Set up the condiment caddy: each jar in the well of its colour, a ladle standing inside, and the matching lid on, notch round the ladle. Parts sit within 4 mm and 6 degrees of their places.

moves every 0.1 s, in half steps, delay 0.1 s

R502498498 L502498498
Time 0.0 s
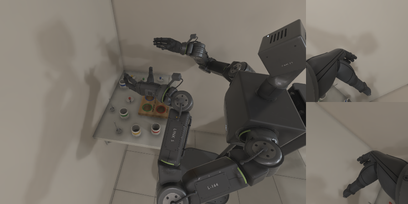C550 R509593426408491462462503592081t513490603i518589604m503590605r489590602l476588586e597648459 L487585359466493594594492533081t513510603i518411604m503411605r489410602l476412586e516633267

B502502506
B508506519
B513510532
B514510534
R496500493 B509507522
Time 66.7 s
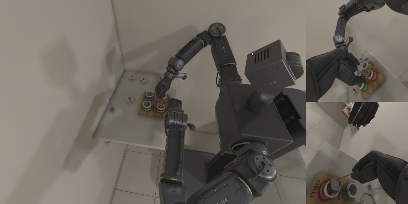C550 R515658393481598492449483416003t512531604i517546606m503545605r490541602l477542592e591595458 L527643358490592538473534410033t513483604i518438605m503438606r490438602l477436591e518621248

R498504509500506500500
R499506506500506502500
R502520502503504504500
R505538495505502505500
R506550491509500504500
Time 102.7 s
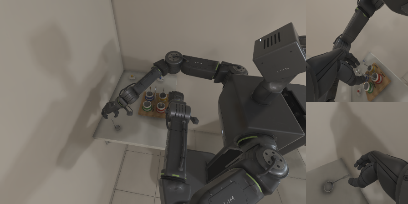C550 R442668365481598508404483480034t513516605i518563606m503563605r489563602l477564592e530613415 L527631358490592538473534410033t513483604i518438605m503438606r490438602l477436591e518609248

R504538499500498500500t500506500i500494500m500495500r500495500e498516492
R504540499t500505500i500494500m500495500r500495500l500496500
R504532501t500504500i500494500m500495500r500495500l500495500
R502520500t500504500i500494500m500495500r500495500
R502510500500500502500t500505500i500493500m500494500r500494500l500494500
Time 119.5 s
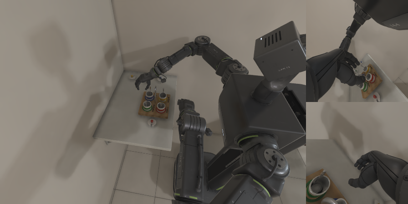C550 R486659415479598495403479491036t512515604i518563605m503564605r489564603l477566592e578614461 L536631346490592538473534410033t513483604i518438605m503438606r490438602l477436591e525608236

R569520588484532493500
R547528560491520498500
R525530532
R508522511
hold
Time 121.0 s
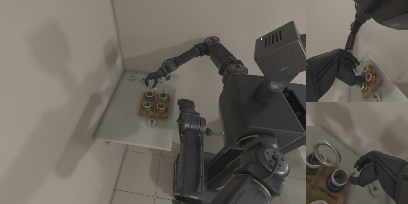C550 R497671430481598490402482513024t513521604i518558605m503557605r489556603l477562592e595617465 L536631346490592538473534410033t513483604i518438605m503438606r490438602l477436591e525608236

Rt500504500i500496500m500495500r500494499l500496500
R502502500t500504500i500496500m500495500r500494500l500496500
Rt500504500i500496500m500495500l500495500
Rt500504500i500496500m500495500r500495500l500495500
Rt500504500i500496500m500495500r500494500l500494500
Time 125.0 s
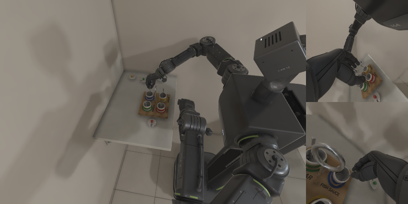C550 R497673429494600497402494518000t513532605i518548606m504542606r489539603l477540591e588616464 L537631346490592538473534410033t513483604i518438605m503438606r490438602l477436591e525609236

hold
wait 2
Rt500499500i500501500m500501500
hold
Rt501499500
Ri500501500m500501500
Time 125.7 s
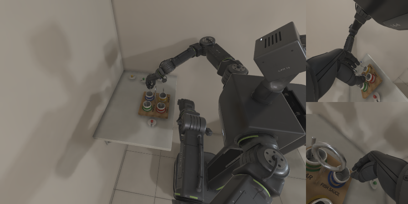C550 R497673429494600497402494518002t514531605i518549606m504543606r489539603l477540591e587616464 L536631346490592538473534410033t513483604i518438605m503438606r490438602l477436591e525609236

Rt500499500
Ri500501500
Rt499499500m500501500
Rt499499500i500501500m500501500
Rt499499500m500501500
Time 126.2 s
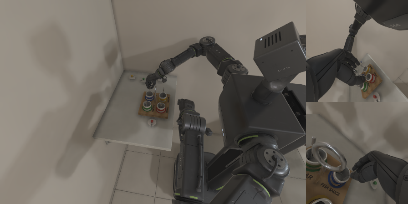C550 R497673429494600497402495518004t514530605i518550606m504544605r489539603l477540591e587616464 L536631346490592538473534410033t513483604i518438605m503438606r490438602l477436591e525609236

Rt499499500i500501500m500502501
Rt499499500m500501500
Rm500501500
Ri500501500m500501500
Rm500501500
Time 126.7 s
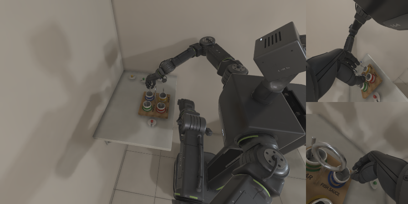C550 R497673429494600497402494518007t513529605i518551606m504545606r489539603l477540591e587616464 L536631346490592538473534410033t513483604i518438605m503438606r490438602l477436591e525609236

Rm500501500
Ri499499499m500504499r500509500l499505501 L502502500t500502500i500498500m501498500r500497500l500497500
Rt500494499i499504499m500510499r499516500l499516501 L493512505500498500500t500506500i500494500m501494500r500494500l500496500
R502496500t500489500i500510500m500511500r499521500l499521501 L481526516500494498500m500495500l500496500
Rt500489500i500510500m500512501r500515500l500515500 L464548534500480490500l500497500
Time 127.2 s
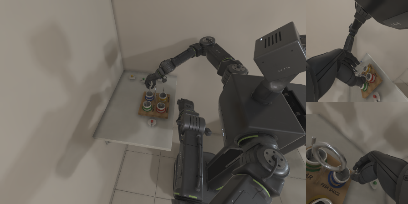C550 R497673429494600497402494518015t513526604i517553605m504552605r488550602l476550593e587616464 L536632347489592538473534410040t513487604i518434605m504434606r490434602l477433591e525609237

R500494500m500508500r501508500 L448568547500464482500l500497500
R502484498r501504500l501505499 L438580555505450475500
R502468498500498502500i500501500 L434586558511442471500
R509436492508494509500 L434588558513438471500
R515408485516488517500 L432590558511436471500
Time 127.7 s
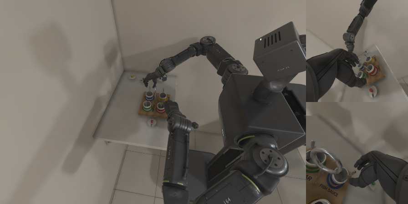C550 R497669429493600497402494518033t512517605i518562605m504562605r489563603l477563592e588616464 L523648358494592537508538408045t513489604i518432605m503432606r490432602l477430591e519619245

R524390475524480528500 L432588558504436469500
R529388470529474535500 L434586558497436466500
R531396469530474537500 L436584558495438462500
R527408470527476533500 L438582555495440462500
R522430475517482523500 L441582551498448468500
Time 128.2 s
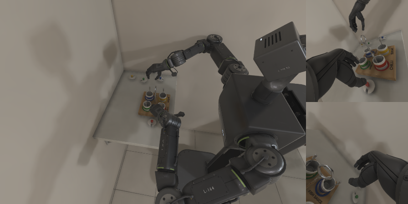C550 R501646425470594513405470499033t512516605i518562605m504562605r489563603l477564592e596613465 L508667372501593536558529424045t513489604i518432605m503432606r490432602l477429591e517640261

R515452483509490513500 L447580543502456477500e511554563
R508472490503496505500 L465566527504472487500e512540540
L484548511503484493500e510528520
L494526501
L500512498
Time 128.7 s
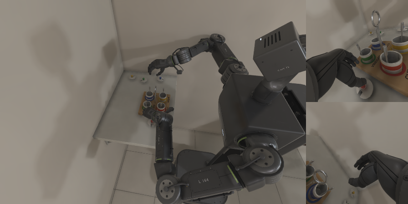C550 R503638422462591517408463491033t512516605i518562605m504562605r489563603l477564592e600612465 L500682379506593537578519440045t513489604i518432605m503432606r490432602l477429591e518651273

hold
hold
hold
L504512487t500494500i500506500m500506500r500506500l500507500
L506526476t500488500i500511500m500512500r500511500l500512500
L505544473500502502500t500488500i500512500m500513500r500512500l500513500
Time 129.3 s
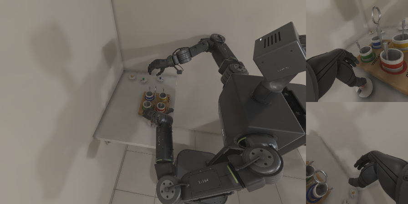C550 R503638422462591516408463491033t512516605i518562605m504562605r489563603l477564592e600613465 L500684378505593537578519441038t513486605i518435605m503435606r490435602l477434592e519652273

L504552477t500489500i500512500m500513500r500512500l500512500
L503548485t500490500i500510500m500506499r500505500l500505500
L503536493t500497500i500505500m500505499r500505500l500505500
L502520498t500496500i500503500r500504500
L502510498t500497498i500502499r500507500l500507500
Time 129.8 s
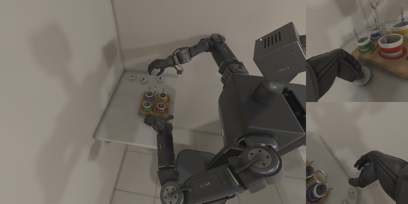C550 R503638422462591517408463491033t512516605i518562605m504562605r489563603l477564592e600613465 L500694375505593537578520440011t513473605i518449606m503449605r490449602l477448592e523657269

Lt500493497i500505498
hold
Lm501503499
Lt500495499
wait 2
L502484498
L502462498e485476499
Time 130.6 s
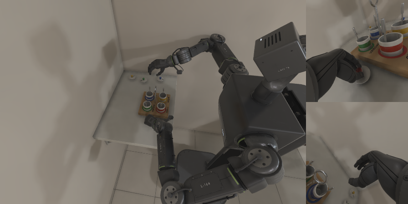C550 R503638422462591517408463491033t512516605i518562605m504562605r489563603l477564592e600613465 L500694375505593537578520440011t513472604i518449605m504449605r490455602l477454592e523657269

L502422500
L502388502500502500500
L511368514
L523366532e461436540
L541388563e464446575
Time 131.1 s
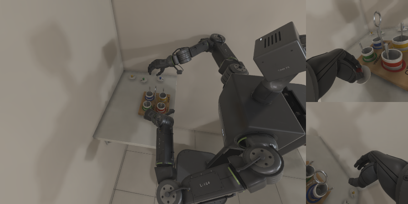C550 R503638422462591517408463491033t512516605i518562605m504562605r489563603l477564592e600612465 L500677376505593537577520440011t513473604i518450605m504450605r490455602l477454592e518649270

L557420593500502500500
L569462613
L572498614
L555542583
L532572547e523538542
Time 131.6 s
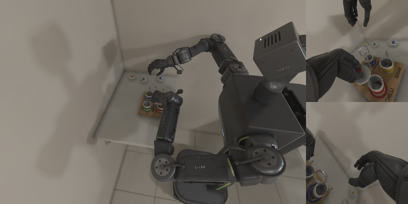C550 R503638422462591517408463491033t512516605i518562605m504562605r489563603l477564592e600612465 L512662396506593536577519439011t513473604i518450605m504450605r490455602l477454592e514643292

L513574516
L504556501
L504530497
hold
hold
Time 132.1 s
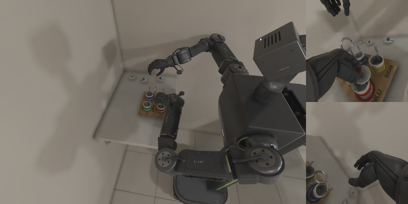C550 R503638422462591517408463491033t512516605i518562605m504562605r489563603l477564592e600612465 L516675402506593537577519439011t513473604i518450605m504450605r490455602l477454592e518649297

L502500498
hold
hold
L499500494496500499500
L498500490489500498500
L497500486
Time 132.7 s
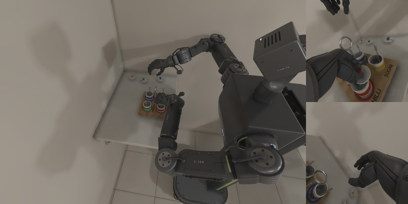C550 R503638422462591517408463491033t512516605i518562605m504562605r489563603l477564592e600612465 L516676402506593536577519439011t513473604i518450605m504450605r490455602l477454592e518649297

L499500486
L499500486498500498500
L499500486
L499502486
L500504488
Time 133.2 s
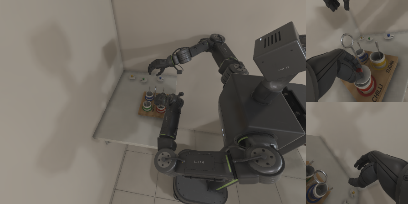C550 R503638422462591517408463491033t512516605i518562605m504562605r489563603l477564592e600612465 L515676399507595532577515438011t513473604i518450605m504450605r490455602l477454592e517648296

L502506489
L501510494
L501510496t501494499
L502512498
hold
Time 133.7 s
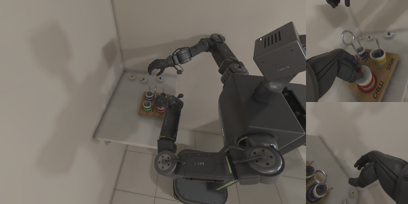C550 R503638422462591517408463491033t512516605i518562605m504562605r489563603l477564592e600612465 L515678397507595532577515438011t513473604i518450605m504450605r490455602l477454592e517649294

L502498498
hold
hold
hold
hold
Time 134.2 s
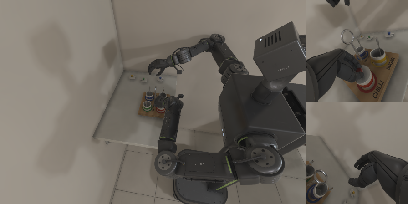C550 R503638422462591516408463491033t512516605i518562605m504562605r489563603l477564592e600612465 L515678397507595532577515438011t514473605i518450605m504450605r490455602l477454592e518650294

hold
R502500500 Lm500503499
R498508511500502500500t500494500i500506500m500505500r500506500l500506500 Lt500497499i499502499m500501499
R491520524502506500500m500506500 L502498498t500501500i500499500m500499500
R481540547504522497500i500505500 L502496498r500499500l500499500
R473556567507538495500 L502492498t500502500i500498500m500498500r500498500l500498500
R468566576507552493500 L502482498t500502500i500498500m500498500r500497500l500497500
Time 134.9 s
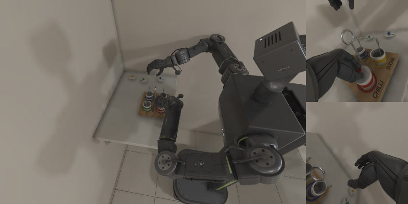C550 R501641427463591519407463495044t512511605i518567605m504568605r489568603l477569592e600613465 L515678397507595532577515438013t514474605i518448605m504449605r490455602l477453592e518649294

R467568580508562490500 L501464496t500503500i500497500m500496500r500496500l500496500
R465568580508566488500 L501428494t500508500i500491500m500491500r500488500l500488500e478452502
R465566580508568488500 L496402482498502502500t499509500i500490500m500490500r500484500l498485500e460402496
R465568578505568487500e405492476 L487410445495502505500l499488500e457390458
R465568578505566485500e396456468 L475438403492502510500l500493500e469414414
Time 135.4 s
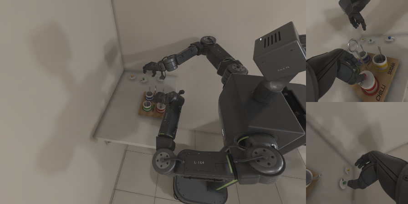C550 R494657445483592535411470535045t512511605i518568605m504568605r489569603l477570592e586616464 L515668397507595532577515438029t513482605i518440605m504440605r490442602l476441592e514642294

R463564581503566483500e389440457 L466466370487504515500l501497500e486444387
R464558587503568483500e389454447 L462480359483506518500e500460376
R467558588501568484500e391484442 L461486357481506518500i499500500e509462374
R467562588497566486500e398516437 L464490358481506518500
R469566580496556489500 L464490358482506520500
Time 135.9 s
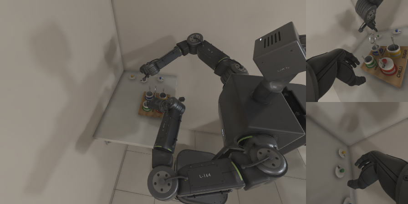C550 R487672464514592537436481574045t512511605i518568605m504568605r489569603l477570592e563608455 L507659371497597523573518434036t513485605i518436605m504437605r490436602l477434592e511627271

R473564569496546491500 L463492356480506520500
R482556544499528494500 L463490356480506520500
R492542522500514498500 L463492356482506520500
R499524506 L463492356482506522500
L463492356482506522500
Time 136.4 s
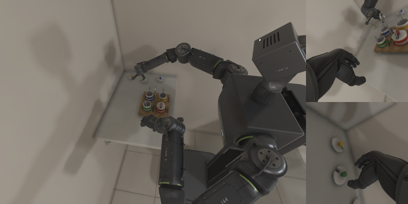C550 R482686477531591527461487591045t512511605i518568605m504568605r489569603l477570592e548617444 L498657340482598510567519429036t513485605i517436605m504437605r490436602l477434592e521622243

L463492356482506522500
L462492359484506522500
L462492359484504522500
L462492361485504519500
L466492370487504517500
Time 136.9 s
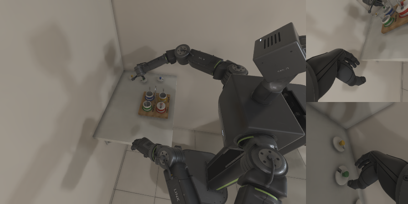C550 R482687477531591527461486591045t512511605i518568605m504568605r489569603l477570592e548619443 L488655308466594499560521423036t513485605i517436605m504437605r490436602l477434592e543618220

L471492385490502512500
L477494415
L485496444
R502500500 L492498471
hold
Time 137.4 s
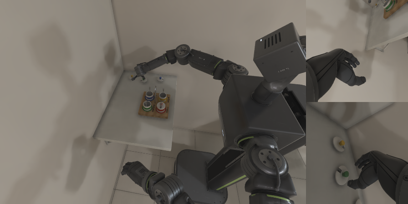C550 R482687477531591527461486591045t512511605i518568605m504568605r489569603l477570592e548619443 L481654285458591494557521421036t513485605i517436605m504437605r490436602l477434592e560616212

hold
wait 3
L502498502
L503498504
hold
hold
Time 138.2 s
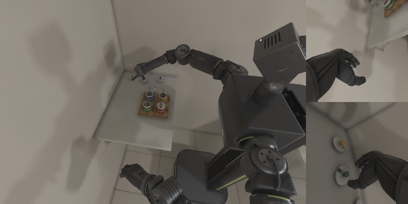C550 R482687477531591527461486591045t512511605i518568605m504568605r489569603l477570592e548619443 L481653284459591494557521421036t513485605i517436605m504437605r490436602l477434592e561615211

hold
R502510500t500504500i500497500m500498500r500497500l500497500
R504522501502502502500t500510500i500492500m500492500r500491500l500491500
R504532501t500513500i500488500m500488500r500488500l500488500
R504536501500504500500t500512500i500488500m500488500r500487500l500488500 L502498500
